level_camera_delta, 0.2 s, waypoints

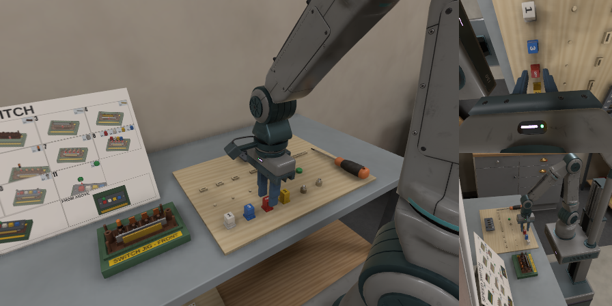R 75 373 447, 0 100 0, -49 0 87, 30. Camera 1270, -2 49 87, 100 4 0

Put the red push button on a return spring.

R500507500500500500500
